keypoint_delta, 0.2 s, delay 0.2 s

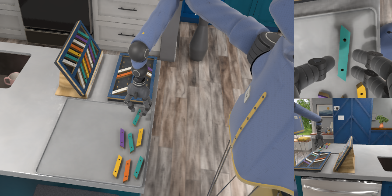R 27 1163 1175, 1 100 0, 95 -1 -30, 26, tips 0 -25 176, 15 24 178, -15 24 179. Base. Camera 2149, 4 67 74, 100 -6 0

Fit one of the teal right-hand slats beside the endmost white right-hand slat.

R500506498496501501505501496t500500500i500500500m500500500 B500500500
